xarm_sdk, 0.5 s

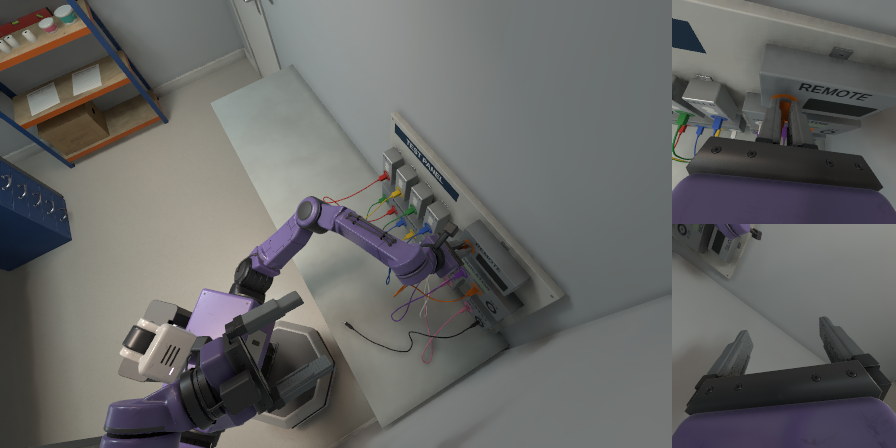R 406 62 784, 71 69 -16, -43 60 68, 94. L 653 390 406, 60 54 -59, 67 -75 0, 15. Base. Camera 510 17 1235, -21 41 -89, 97 23 -12
right.set_servo_cartesian([405.7, 61.7, 784.2, 103.4, 46.0, 144.0])
right.set_gripper_position(850)
left.set_servo_cartesian([652.9, 390.5, 406.0, -180.0, -53.8, 41.7])
left.set_gripper_position(133)
base.move(0.0, 0.0, 0.0)

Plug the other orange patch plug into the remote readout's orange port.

right.set_servo_cartesian([405.8, 61.6, 784.1, 103.3, 46.0, 144.0])
left.set_servo_cartesian([649.1, 388.3, 402.6, -179.9, -53.1, 41.7])
left.set_gripper_position(242)
base.move(0.1, 0.0, 0.0)
